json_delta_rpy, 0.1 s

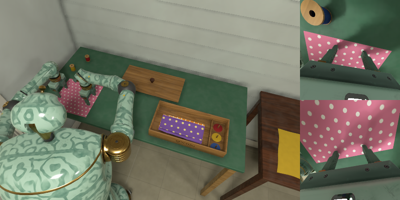R 584 -45 16, 0 0 -100, 92 -38 0, 74. L 662 148 17, 0 0 -100, 93 -37 0, 74. Base. Camera -208 -319 1035, 59 -8 -80, -11 -99 3

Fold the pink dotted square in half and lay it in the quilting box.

{"right": {"position": {"x": -0.2, "y": 0.2, "z": -0.8}}, "left": {"position": {"x": 0.2, "y": -0.1, "z": -0.8}}}
